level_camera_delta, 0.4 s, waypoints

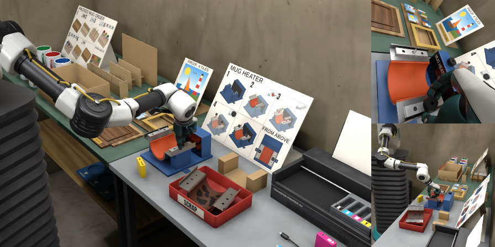R -19 845 1412, 0 100 -1, 7 1 100, 30, tips 15 24 124, 24 69 125, 6 69 125, -10 40 66, -22 39 59. Base. Camera 952, 0 48 88, 100 0 0

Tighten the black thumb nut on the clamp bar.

R501500501500422500494t500504500i500499500m500498500r500500500l500500500 B500499500
